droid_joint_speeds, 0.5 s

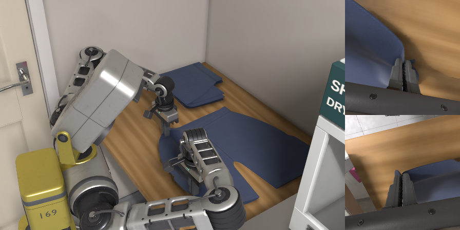R joints 113 30 -102 115 -74 80 -109, 364 -69 930, 3 2 -100, -21 98 1, 4. L joints 117 62 -118 115 -83 80 -120, 404 278 887, 4 1 -100, -20 98 0, 4. Torso joints 321. Base. Camera -50 -894 1900, 30 74 -60, 93 -37 1

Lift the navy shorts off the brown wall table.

[0.15, -0.10, 0.13, -0.40, 0.14, 0.21, -0.25, 1.00, 0.09, -0.06, 0.10, -0.15, 0.06, 0.12, -0.08, 1.00, 0.000, 0.000, 0.000, 0.000]
